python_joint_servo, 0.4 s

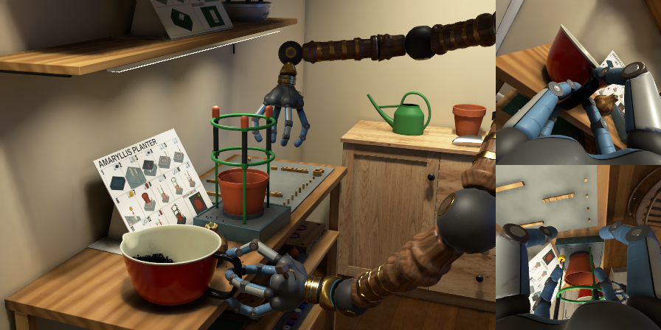R joints 42 76 -86 61 89 -79 -107, 853 -328 229, 5 25 -97, -57 80 18, 109, tips 0 -65 179, 64 0 179, 0 64 179, -64 0 179. L joints 76 55 -138 88 -78 -58 -41, 712 381 91, 100 1 2, -2 0 100, 97, tips 0 50 178, 6 1 177, 0 -66 177, -6 1 177. Torso joints 498. Base. Camera 159 1659 775, 36 -89 -29, -93 -37 0
right.servo_j([0.727, 1.318, -1.509, 1.064, 1.549, -1.371, -1.870])
right.gripper.move(0.109)
right.move_thumb(0.000, -0.065, 0.179)
right.move_index(0.064, 0.000, 0.179)
right.move_middle(0.000, 0.064, 0.179)
right.move_ring(-0.064, 0.000, 0.179)
left.servo_j([1.323, 0.956, -2.413, 1.533, -1.364, -1.017, -0.711])
left.gripper.move(0.097)
left.move_thumb(0.000, 0.050, 0.178)
left.move_index(0.006, 0.001, 0.177)
left.move_middle(0.000, -0.066, 0.177)
left.move_ring(-0.006, 0.001, 0.177)
torso.move(0.498)
base.move(0.000, 0.000, 0.000)

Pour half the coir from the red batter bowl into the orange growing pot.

right.move_thumb(0.000, -0.064, 0.179)
left.servo_j([1.300, 0.923, -2.415, 1.461, -1.420, -1.055, -0.651])
left.gripper.move(0.081)
left.move_thumb(0.000, 0.014, 0.161)
left.move_index(-0.043, 0.000, 0.125)
left.move_middle(0.000, -0.003, 0.149)
left.move_ring(0.043, 0.000, 0.125)
